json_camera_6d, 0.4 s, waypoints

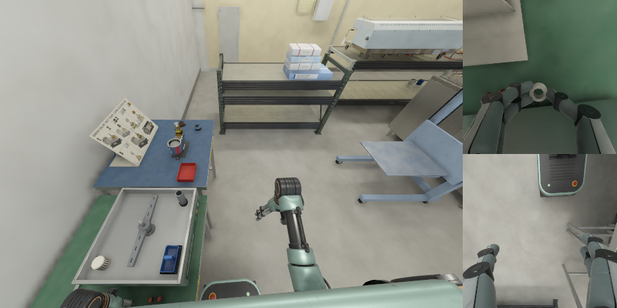R 191 274 709, 0 68 73, -100 5 -5, 126, tips 0 -75 146, 12 74 147, -12 74 147. L -419 583 609, -1 69 73, -98 -14 11, 19, tips 0 18 145, 12 -18 147, -12 -18 146. Base. Camera 1661, 0 -68 -74
{"right": {"position": [0.191, 0.274, 0.709], "rotation": [0.068, 0.733, -0.677, -0.998, 0.050, -0.046], "gripper": 0.126, "thumb": [0.000, -0.075, 0.146], "index": [0.012, 0.074, 0.147], "middle": [-0.012, 0.074, 0.147]}, "left": {"position": [-0.419, 0.583, 0.609], "rotation": [-0.178, 0.714, -0.677, -0.984, -0.137, 0.114], "gripper": 0.019, "thumb": [0.000, 0.018, 0.145], "index": [0.012, -0.018, 0.147], "middle": [-0.012, -0.018, 0.146]}, "base": [0.000, 0.000, 0.000]}

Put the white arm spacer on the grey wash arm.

{"right": {"position": [0.190, 0.274, 0.709], "rotation": [0.068, 0.733, -0.677, -0.998, 0.050, -0.046], "gripper": 0.126, "thumb": [0.000, -0.075, 0.146], "index": [0.012, 0.074, 0.147], "middle": [-0.012, 0.074, 0.147]}, "left": {"position": [-0.412, 0.496, 0.538], "rotation": [-0.222, 0.610, -0.761, -0.974, -0.179, 0.141], "gripper": 0.004, "thumb": [0.000, 0.009, 0.141], "index": [0.012, -0.009, 0.144], "middle": [-0.012, -0.010, 0.144]}, "base": [0.000, 0.000, 0.000]}
